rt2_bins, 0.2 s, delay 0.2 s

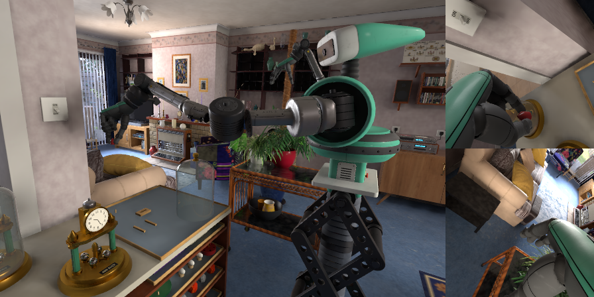R 380 -427 1402, -1 -1 -100, 100 -1 -1, 96, tips 15 -12 123, 21 106 124, 4 106 125, -13 107 122, -28 104 102. L 673 438 1160, -7 31 -95, -97 -24 -1, 1, tips 16 -36 124, 16 -60 125, 7 -45 63, -10 -43 56, -22 -42 51. Base. Camera -65 957 1332, 49 -84 -22, -86 -51 4

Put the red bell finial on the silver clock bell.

0 128 128 128 128 128 128 0 128 128 128 128 128 128 128 128 128 128 128 128 128 128 128 106 158 119 128 128 122 255 128 128 128 128 128 128 128 128 128 128 128 128 128 128 128 128 128 128
